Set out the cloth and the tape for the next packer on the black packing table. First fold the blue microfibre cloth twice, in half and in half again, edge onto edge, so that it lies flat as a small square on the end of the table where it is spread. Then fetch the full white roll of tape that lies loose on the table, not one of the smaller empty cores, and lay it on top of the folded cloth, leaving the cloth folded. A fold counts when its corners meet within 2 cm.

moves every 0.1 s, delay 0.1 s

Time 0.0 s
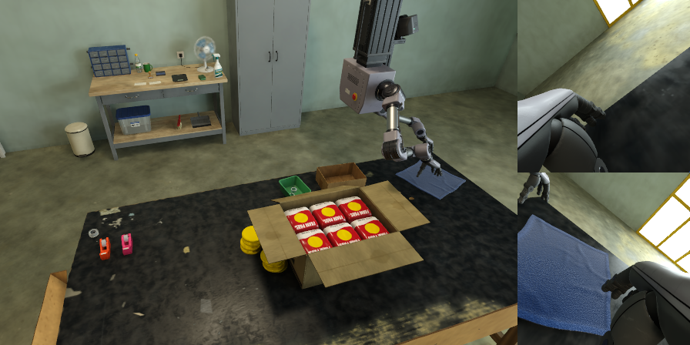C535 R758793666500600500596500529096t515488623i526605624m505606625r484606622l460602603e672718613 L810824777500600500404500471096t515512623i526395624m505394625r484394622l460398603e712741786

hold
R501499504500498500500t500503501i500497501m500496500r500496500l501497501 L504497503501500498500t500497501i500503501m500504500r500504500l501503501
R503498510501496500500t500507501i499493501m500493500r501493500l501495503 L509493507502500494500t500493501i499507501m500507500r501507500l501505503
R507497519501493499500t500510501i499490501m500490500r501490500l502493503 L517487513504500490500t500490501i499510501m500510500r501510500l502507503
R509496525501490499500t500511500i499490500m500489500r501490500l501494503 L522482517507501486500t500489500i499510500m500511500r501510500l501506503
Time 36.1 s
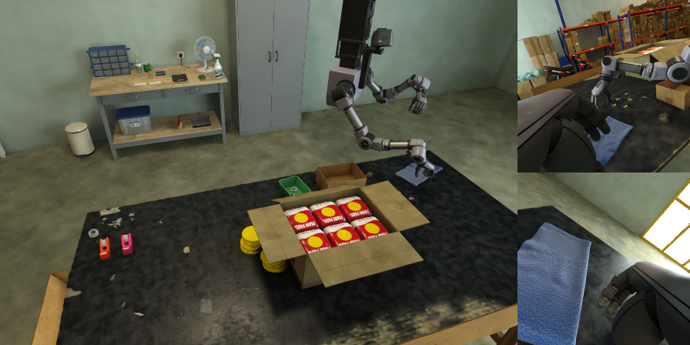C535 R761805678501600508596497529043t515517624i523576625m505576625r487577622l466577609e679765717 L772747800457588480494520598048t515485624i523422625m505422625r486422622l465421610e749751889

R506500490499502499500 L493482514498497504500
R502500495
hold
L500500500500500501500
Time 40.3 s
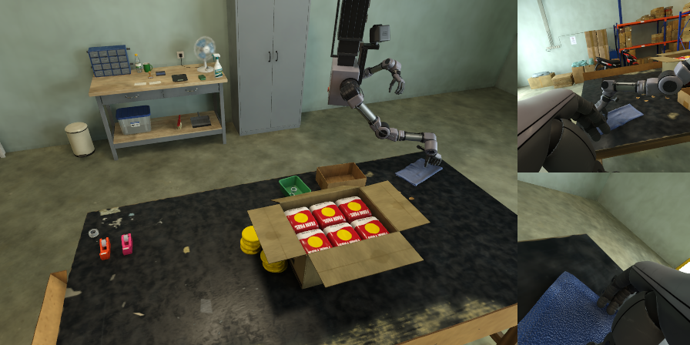C535 R800824737500600507580496559043t515517624i523576625m505576625r487577622l466577609e708762745 L758740857465585462456521587048t515485624i523422625m505422625r486422622l465421610e705742937

R500501500
R501502499
R501504499
R500504500
R499504500
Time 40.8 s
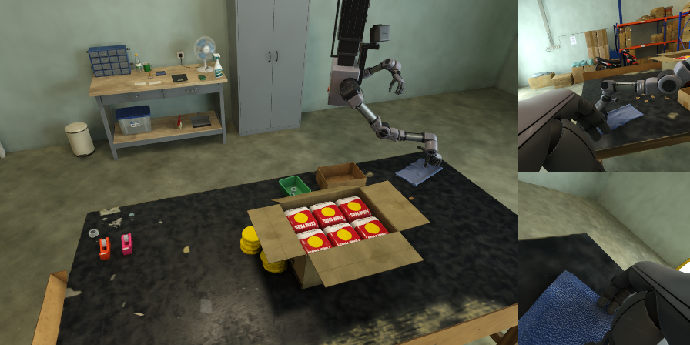C535 R801824737500600507580496559044t517517625i523576625m505576625r487577622l466577609e709761745 L758740857465585461456521587048t515485624i523422625m505422625r486422622l465421610e705742937

Rt498500499
Rt498504499i500497500m500497500r500497500l501497500
R498505500t499509499m500498500r501494500l501495500
R497504499t501525495i499489499m500494499l501495500
Rt503539487i499482496m500491498
R497504500500500500500t504539483i498479494m500488497r500496500l501496500
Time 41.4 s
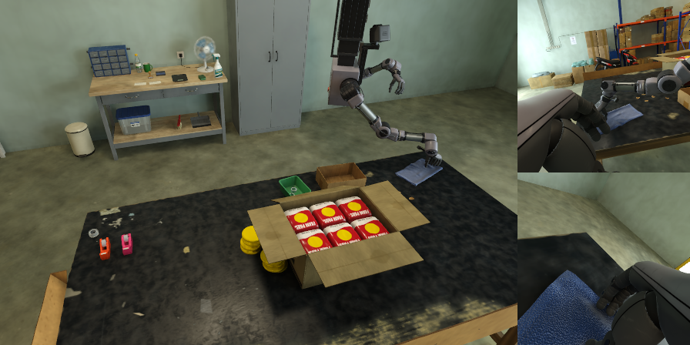C535 R800825736500600506580496559025t516531622i523569625m505572624r487571622l467572609e709762745 L758740857465585461456521587048t515485624i523422625m505422625r486422622l465421610e705742937

R497504499t503526487i499482494m500488497r501494500l501494500
Rt503520490i499483494m500490497r501493500l501493500
R497504499i499482494m500490498l501495500
R496505499t503521489i498481494m500490498r500496500l501496500
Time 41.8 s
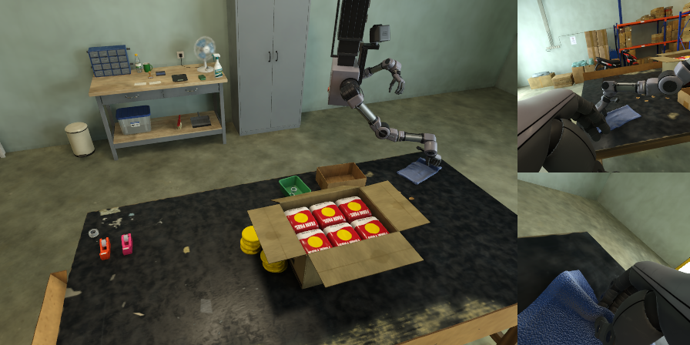C535 R800825736501600506580496559004t517546618i522565624m505565623r488565622l468566609e708762745 L758740857465585461456521587048t515485624i523422625m505422625r486422622l465421610e705742937

R496505498i498479493m500489497r500496500l501497500
R495505498t503522488l501497500
R495506498t503523487i498478492m500488496r500496500l501497500
R495506499
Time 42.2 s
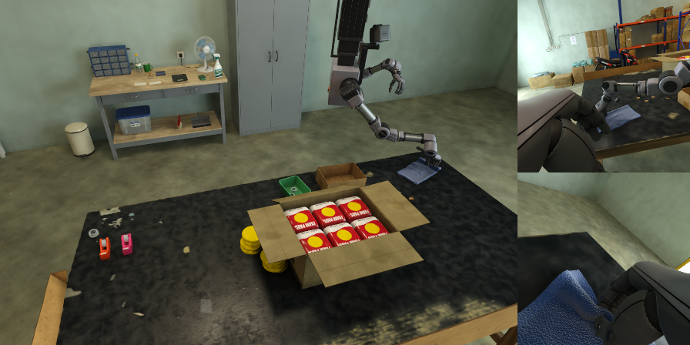C535 R800825736501600506580495559003t517546619i522564625m505564624r488561622l469561609e707763744 L758740858465585461456521587048t515485624i523422625m505422625r486422622l465421610e705742937

Rt503524486r500497500
Ri498477491m500488496l500499500
hold
Rl500499500
Rt503525486
Rm500488496r500498500
Rl500499500
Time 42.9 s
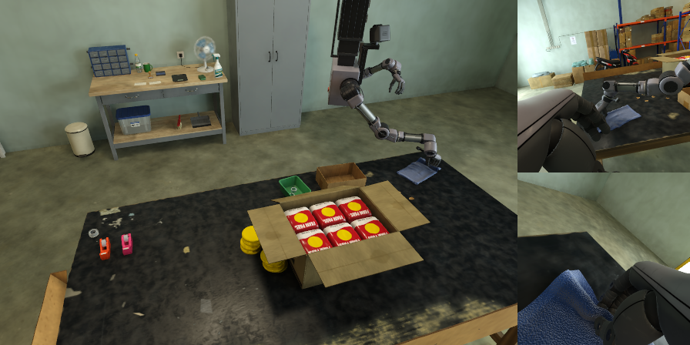C535 R800825736502600506580495559002t517546620i522564625m505563625r488558622l470558609e707763744 L758740858465585462456521587048t515485624i523422625m505422625r486422622l465421610e705742937

Ri498476491m500487496
Rt503525485m500487495
Rr500498499l500499500
R495503499500500501500t503526485i498476490m500486495
R493497498501500499500
R492488497503500497500
R492478495505500495500t504527484i498475490r500498500l500499500
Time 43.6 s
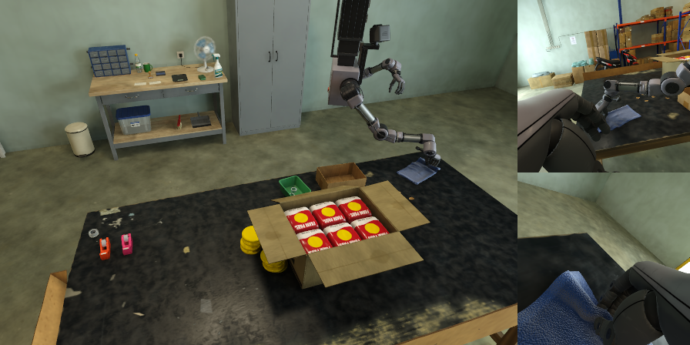C535 R798823735504600508580492559002t517546620i522564625m505563626r488557622l470557609e704766743 L758740857464585462456521587048t515485624i523422625m505422625r486422622l465421610e705742937

R490468491506500493500m500486494
R485463487507500491500
R478463483508500490500
R473467479508500489500
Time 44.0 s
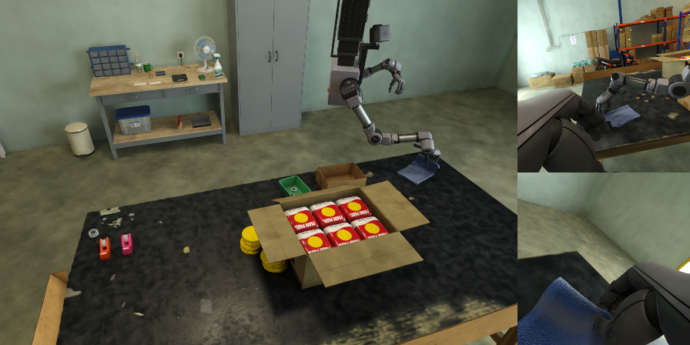C535 R791806729518597519578475557002t517546620i522564626m505563626r488556622l470557609e692772735 L758740858465585461456521587048t515485624i523422625m505422625r486422622l465421610e705742937

R469478476509500489500
R465493473509499489500i498474489
R464510473509499489500r500499500
R467524475509500489500
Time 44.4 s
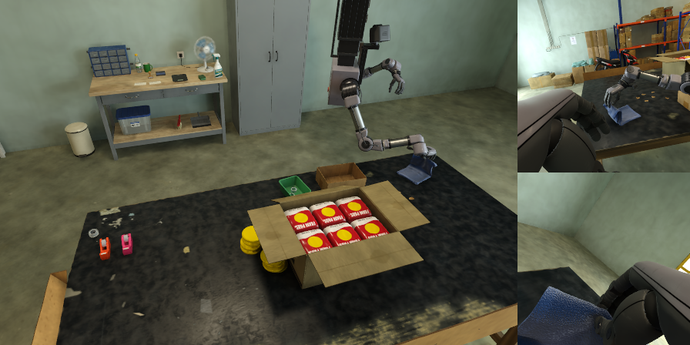C535 R779804720531591528572458555002t517547620i522564626m505563626r488556622l470557609e672774718 L758740857465585461456521587048t515485624i523422625m505422625r486422622l465421610e705742937

R473532480508500490500l500499500
R480532484507500492500
R487527489506500493500
R492520494504500495500
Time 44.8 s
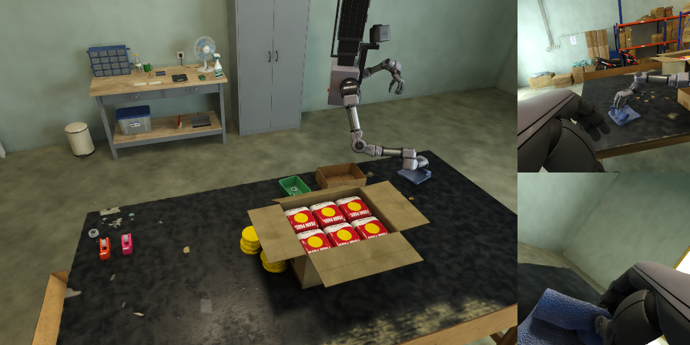C535 R770816714542583537566444550002t517547619i522564626m505563626r489555622l470556609e663772712 L758740857465585461456521587048t515485624i523422625m505422625r486422622l465421610e705742937

R495513497502500497500
R498506499m500485493
hold
hold
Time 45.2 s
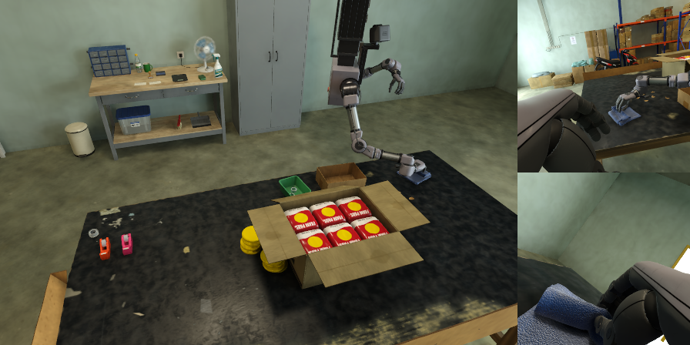C535 R769819713544581539565442549001t517547619i522564626m505563626r489555622l470556609e663772712 L758740857465585462456521587048t515485624i523422625m505422625r486422622l465421610e705742937

hold
R497500496
R495500493t503526485i498474489
R496500494t502518491i498479492m500488495r500501500l500502500
Rt499500501i499489497m500494498r500504500l499505500
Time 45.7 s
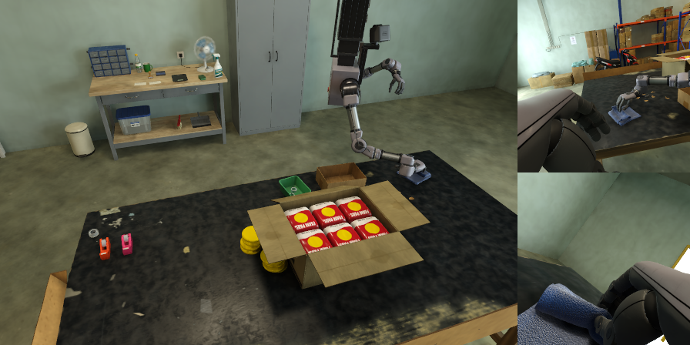C535 R768819711544581538565442549001t517547619i522565626m505563626r488555622l470556609e663771711 L758740857465585461456521587048t515485624i523422625m505422625r486422622l465421610e705742937

Rt498485505i500498499m500500499r499508500l499506500
R500500500t498483504i500499499l499507500
Rt499484503m500501499
hold
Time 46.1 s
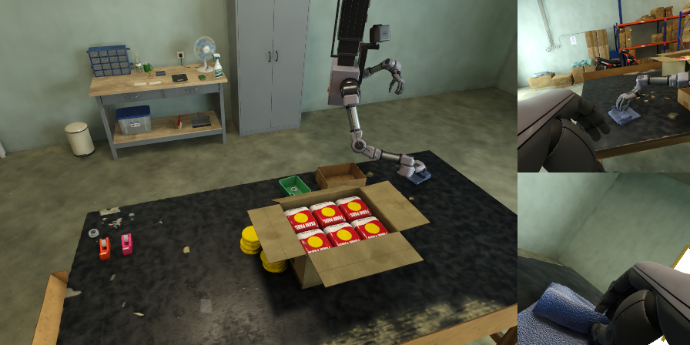C535 R768819711544581539565442549015t515533624i522563625m505563625r488563622l469563609e663771711 L758740857465585461456521587048t515485624i523422625m505422625r486422622l465421610e705742937

Rt500498500
Ri500502500m500502500r500502499l500502500
Rt500500499i500503500m500503500r500503499l499503500
Rt500499500r500503500
hold
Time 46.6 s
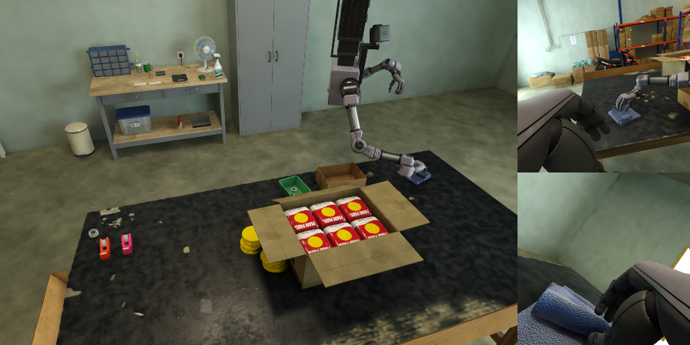C535 R768819711544581539565442549023t515528624i522566625m505566625r488566621l468567609e663771711 L758740857465585462456521587048t515485624i523422625m505422625r486422622l465421610e705742937

Rt500498500i500502500m500502500r500502500l500502500
Rt500497500i500503500m500503500r500503500l499503500
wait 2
R500499500500500501500t500498500i500502500m500502500r500502500l500502500
R501495501497500505500t500497500i500503500m500503500r500503500l499503500
R501490501493500509500t500498500i500502500m500502500r500502500l500502500
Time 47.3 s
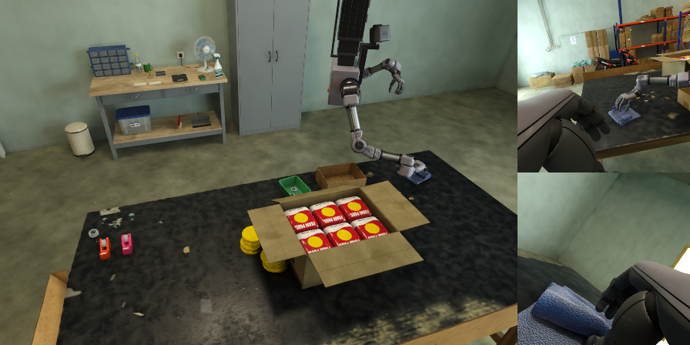C535 R768819711543582538566443549031t515524624i523570625m505570625r487570622l467571609e662771711 L758740857465585462456521587048t515485624i523422625m505422625r486422622l465421610e705742937

R503488503490500513500t500496500i500504500m500504500r500504500l499504500
R505490504489500514500t500498500i500502500m500502500r500502500l500501500
R508492505489500515500t500495500i500505500m500505500r500504500l499504500
R509495506489500516500t500498500i500501500m500501500r500501500l500501500
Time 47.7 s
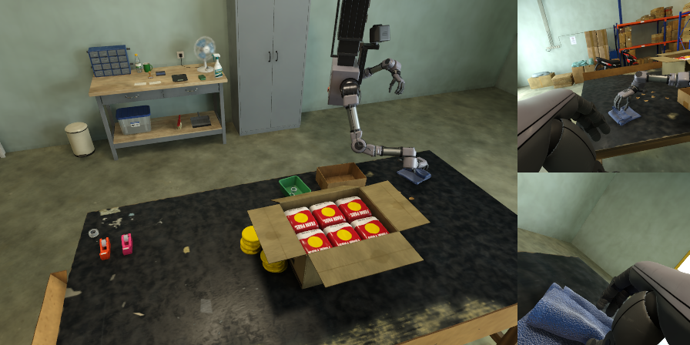C535 R769815712527593526574463556038t515520624i523573625m505574625r487574622l466574609e666773714 L758740858465585462456521587048t515485624i523422625m505422625r486422622l465421610e705742937

R511497507488501516500t500496500i500504500m500504500r500504500l499504500
R513499509488500516500t500499500i500501500m500501500r500502500l500502500
R514503510488500516500t500495500i500505500m500505500r500505500l499505500
R514506509488500516500t500493500i501507500m500507500r499507500l499507500
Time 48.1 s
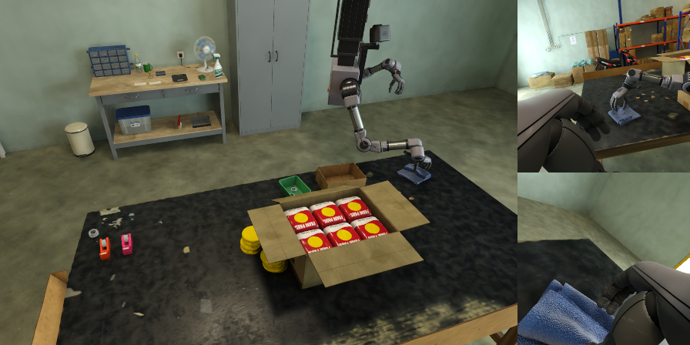C535 R773815715502600508580494559046t515517624i523577625m505577625r486578622l465578609e680774725 L758740857465585462456521587048t515485624i523422625m505422625r486422622l465421610e705742937

R511508508489500515500t500493500i501507500m500507500
R508508506490499514500l499504500
R504506504491499511500r500502500
R501502502493499509500
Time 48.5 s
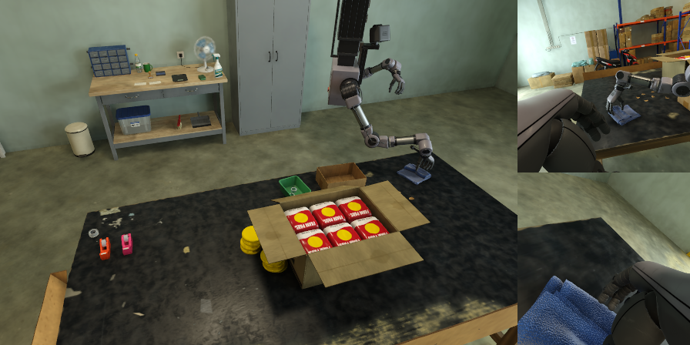C535 R776818717483599495579516559059t515510624i524584625m505584625r486584622l464585609e694771735 L758740857464585462456521587048t515485624i523422625m505422625r486422622l465421610e705742937

R495501497496500505500
R491500493
R485501489
R481500486501500499500
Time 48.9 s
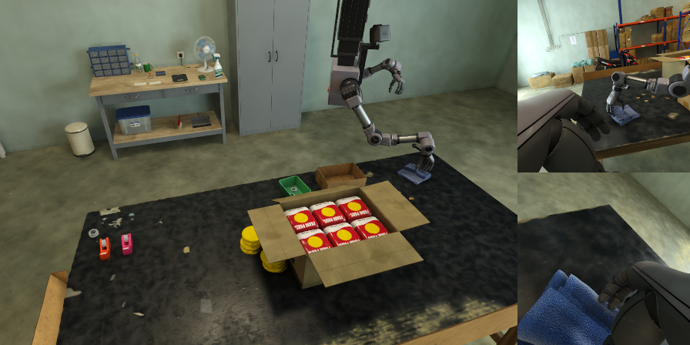C535 R773818715478597490578524558059t515510624i524584625m505584625r486585622l464585609e693772735 L758740857465585461456521587048t515485624i523422625m505422625r486422622l465421610e705742937

R478499484502500498500
R477499483502500497500
R478499484503500496500
R478498484504500495500
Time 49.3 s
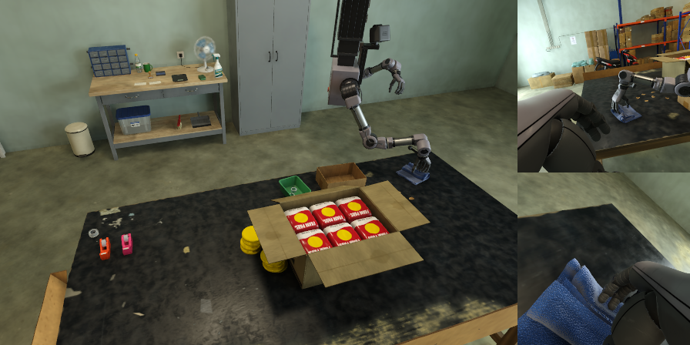C535 R764818709481598493579520558060t515510624i524584625m505584625r486585622l464585609e681774727 L758740858465585461456521587048t515485624i523422625m505422625r486422622l465421610e705742937

R478498484505500493500
R477497484506500491500
R477496483508500490500
R478491484509500490500t500499500i500501500m500501500r500501500l500501500
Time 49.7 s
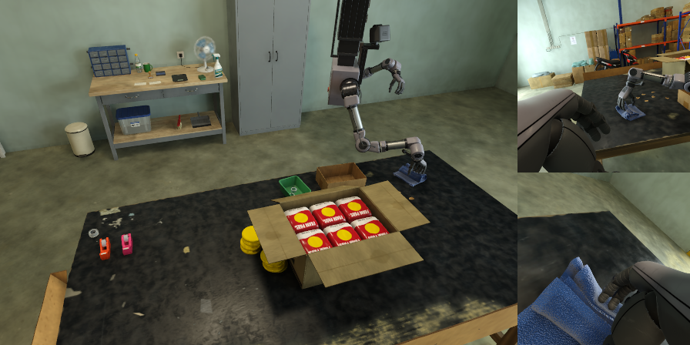C535 R755816702492600500580507559060t515510624i524584625m505584625r486585622l464585609e665773713 L758740858465585461456521587048t515485624i523422625m505422625r486422622l465421610e705742937

R480476490509499494500t500495500i500504500m500505500r500504500l499503500
R484460499509498499500t500494500i501506500m500506500r499506500l499504500
R488451509510497502500
R490452515509497503500r500502500l500502499
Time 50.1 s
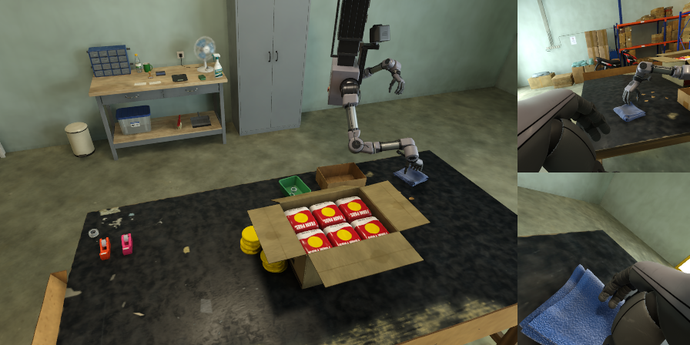C535 R748804700498599512579494561069t514505624i524589625m505589625r485589622l463589609e653762699 L758740857465585461456521587048t515485624i523422625m505422625r486422622l465421610e705742937

R490454520509497504500
R491456523509497504500
R492456526509497503500
R492457527510497503500
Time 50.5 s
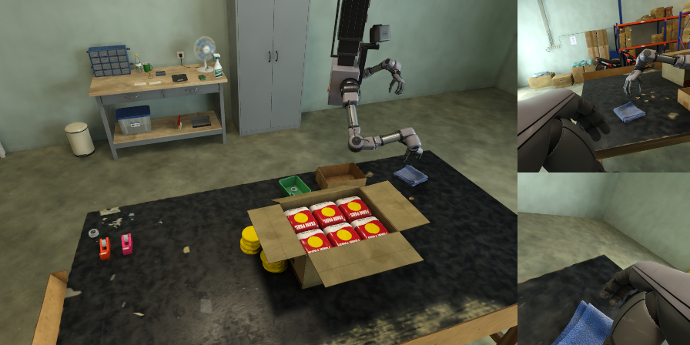C535 R744785710493597524577490564071t514504624i524590625m505590625r485590622l464587610e651753691 L758740857464585461456521587048t515485624i523422625m505422625r486422622l465421610e705742937

R493458528510497503500
R493458529509497503500
R494459530509497503500
R494460530509497503500
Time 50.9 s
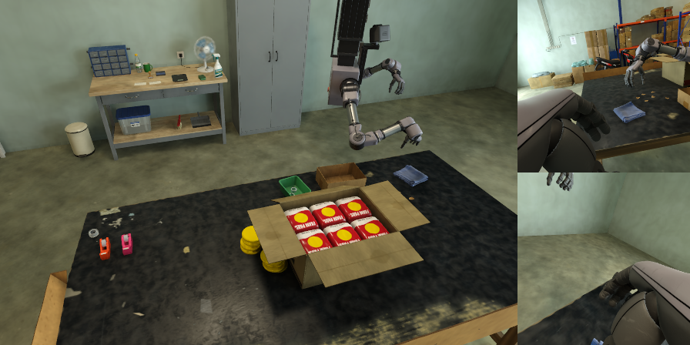C535 R740767722488593536574485565072t514504624i524590625m505590625r485590622l464587610e651746686 L758740857465585461456521587048t515485624i523422625m505422625r486422622l465421610e705742937

R494459532509497503500
R494463531509497503500
R495469526508498502500
R497478518506499502500
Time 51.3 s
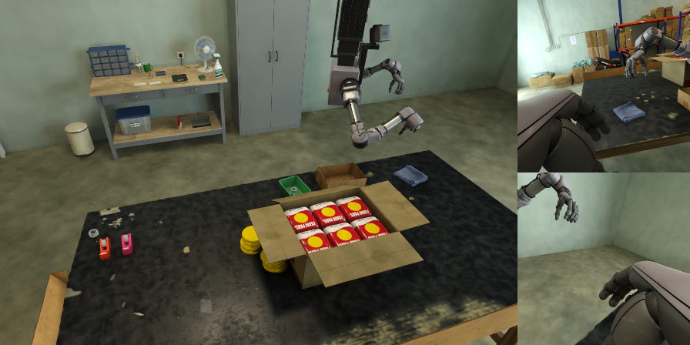C535 R737751736482587546572480566072t514504624i524590625m505590625r485590622l464587610e655744685 L758740857465585462456521587048t515485624i523422625m505422625r486422622l465421610e705742937

R499489509503499501500
R500497504
hold
hold
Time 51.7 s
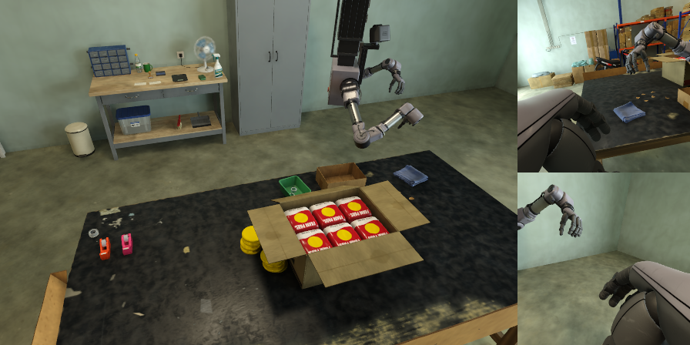C535 R737746739481585549572478566072t514504624i524590625m505590625r485590622l464587610e657744685 L758740858465585462456521587048t515485624i523422625m505422625r486422622l465421610e705742937

R500500499
B499498498
B496495496
B493491494
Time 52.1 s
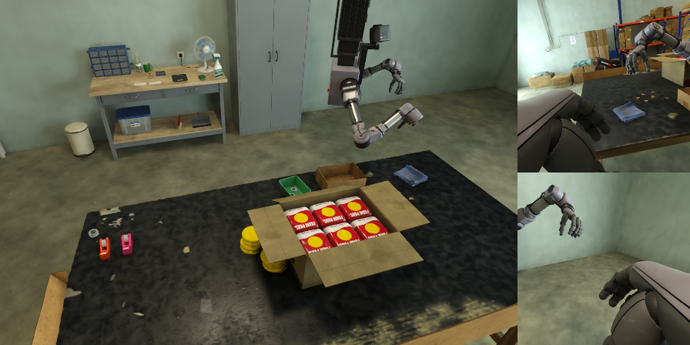C535 R736746738481585549572478566072t514504624i524590625m505590625r485590622l464587610e655744685 L758740856464585462457521588048t515485624i523422625m505422625r486422622l465421610e705742936

B489486491
B486482488
B483479486
B481475484
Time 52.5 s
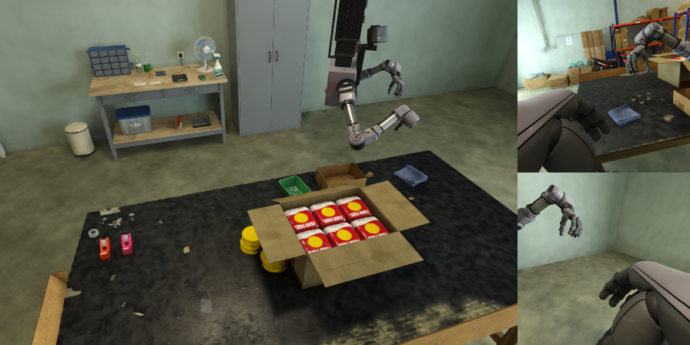C535 R726746730482585550574478564072t514504624i524590625m505590625r485590622l464587610e644744679 L752740847463585463459521589048t515485624i523422625m505422625r486422622l465421610e702742929

B478471481
B475469478
B472466476
B469462474
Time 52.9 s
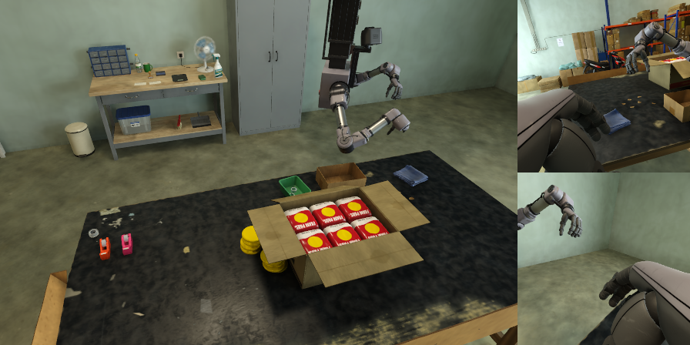C535 R708746714486585551578478559072t514504624i524590625m505590625r485590622l464587610e623744668 L742740830461585465465521591048t515485624i523422625m505422625r486422622l465421610e696742914

B467459472
B465457471
B463455469
B460452467
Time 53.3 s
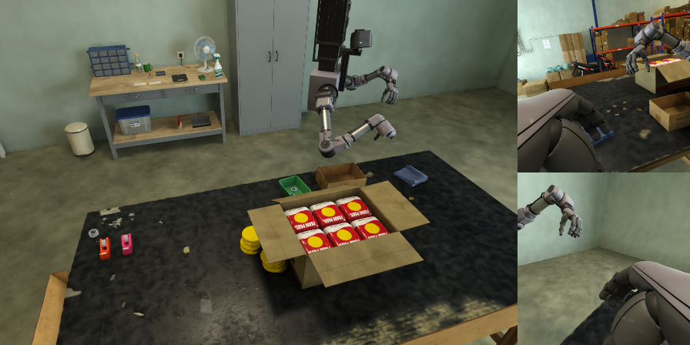C535 R681746695490585552583478552072t514504624i524590625m505590625r485590622l464587610e593744656 L724740807458585469473521594048t515485624i523422625m505422625r486422622l465421610e687742895

B458449464
B457448464
B456445462
B455444462
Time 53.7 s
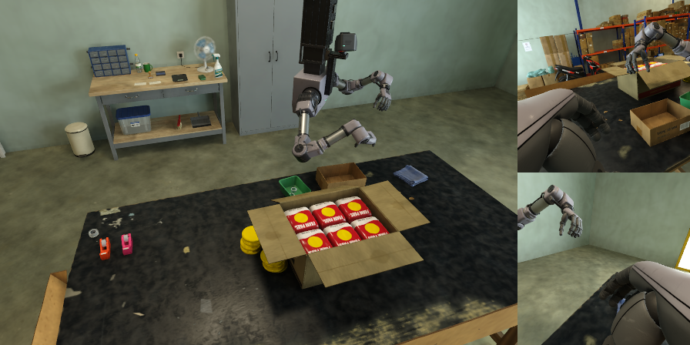C535 R646746674496585553588478543072t514504624i524590625m505590625r485590622l464587610e554744645 L701740781455585473483521596048t515485624i523422625m505422625r486422622l465421610e673742873

B452442460
B451442460
B451441459
B451440459
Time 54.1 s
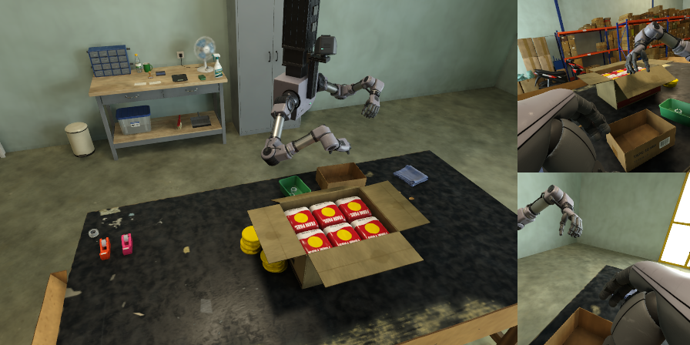C535 R604746656502585553592478532072t514504624i524590625m505590625r485590622l464587610e509744638 L671740755452585479495521598048t515485624i523422625m505422625r486422622l465421610e654742850

B451441459
B451441459
B451441458
B452442459
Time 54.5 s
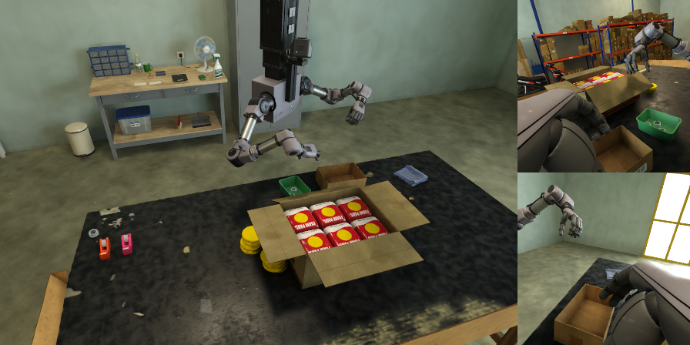C535 R559746642508585552595478521072t514504624i524590625m505590625r485590622l464587610e463744636 L638740733450585485506521598048t515485624i523422625m505422625r486422622l465421610e633742828

B451442460
B453443461
B453443461
B455445462
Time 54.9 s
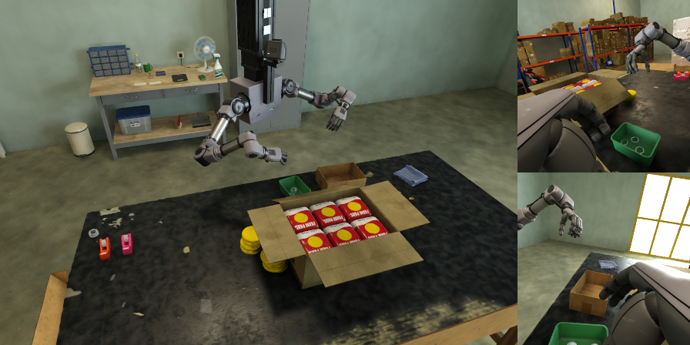C535 R515746634514585551597478509072t514504624i524590625m505590625r485590622l464587610e418744639 L603740715448585491518521596048t515485624i523422625m505422625r486422622l465421610e610742811

B456446463
B457448464
B459450466
B461453467
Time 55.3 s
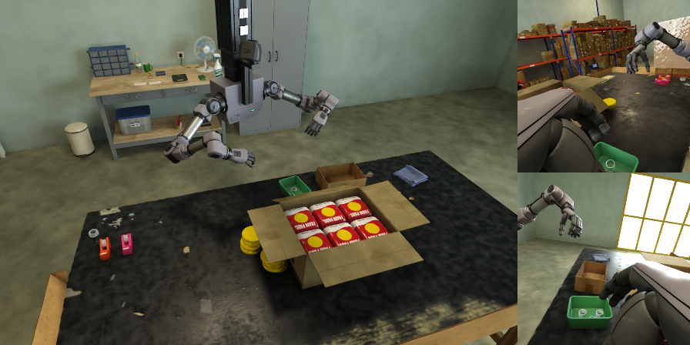C535 R474746631520585549598478499072t514504624i524590625m505590625r485590622l464587610e379744647 L571740703448585496528521594048t515485624i523422625m505422625r486422622l465421610e587742797

B464456469
B466458471
B468460473
B471464476
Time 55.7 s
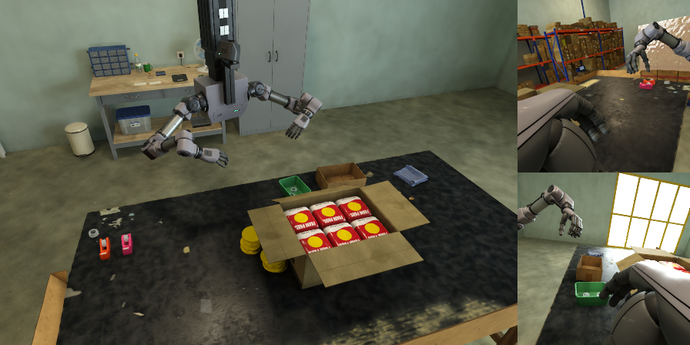C535 R441746632524585547597478491072t514504624i524590625m505590625r485590622l464587610e347744656 L543740695448585501536521591048t515485624i523422625m505422625r486422622l465421610e568742788

B474468478
B477471480
B480474482
B482477484
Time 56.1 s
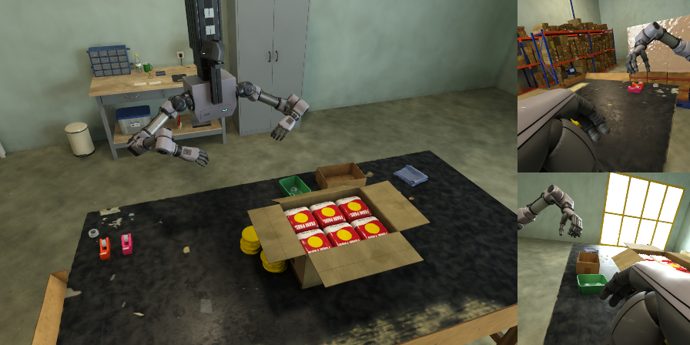C535 R418746634527585546596478485072t514504624i524590625m505590625r485590622l464587610e326744664 L524740691448585504541521589048t515485624i523422625m505422625r486422622l465421610e554742782

B485481487
B488484489
B491488492
B494493495
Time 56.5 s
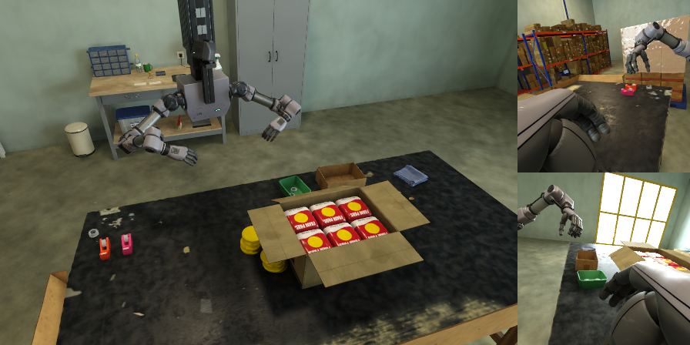C535 R404746636528585545596478481072t514504624i524590625m505590625r485590622l464587610e314744669 L513740689448585506544521587048t515485624i523422625m505422625r486422622l465421610e546742779

B497497498
hold
hold
hold
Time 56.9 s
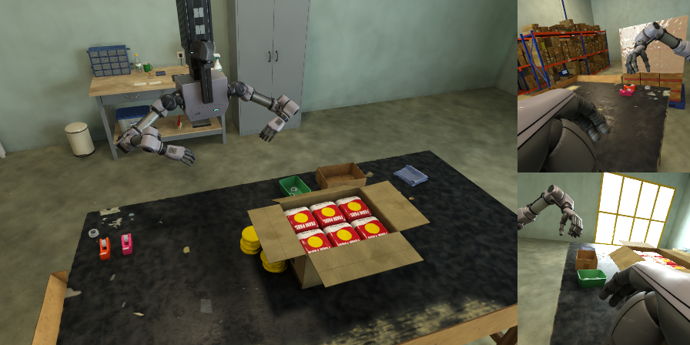C535 R404746637528585545596478481072t514504624i524590625m505590625r485590622l464587610e313744669 L512740689448585506544521587048t515485624i523422625m505422625r486422622l465421610e545742779

hold
R498503492501503500500
R496507483501507500500
R492511474502511501500
R489513467502514501500
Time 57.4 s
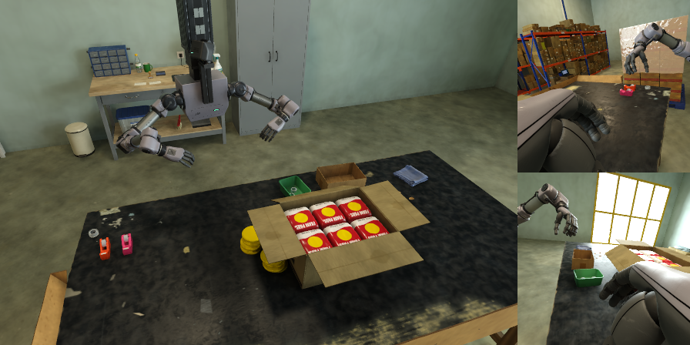C535 R403748632531584544594478475072t514504624i524590625m505590625r485590622l464587610e313744670 L512740689448585506544521587048t515485624i523422625m505422625r486422622l465421610e545742779

R486515464502515501500
R484516464502516502500
R482515465501516502500
R480515465501515502500
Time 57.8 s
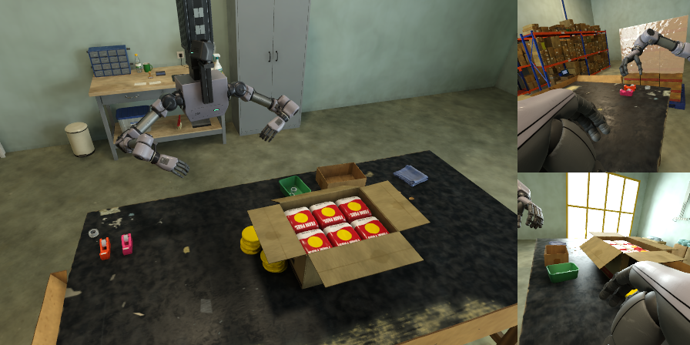C535 R397754617539584539587482454072t514504624i524590625m505590625r485590622l464587610e311744671 L512740689448585506544521587048t515485624i523422625m505422625r486422622l465421610e545742779

R478515467501515502500
R476515468501515503500
R473515469500515503500
R472515470500515503500
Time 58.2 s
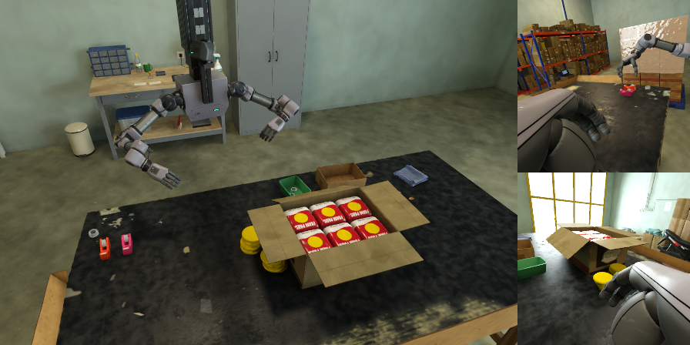C535 R388761602544584532575485436072t514504624i524590625m505590625r485590622l464587610e310743672 L512740689448585506544521587048t515485624i523422625m505422625r486422622l465421610e545742779

R471515472500514504500
R469515472500514504500
R467514474500514504500
R465515476500514505500
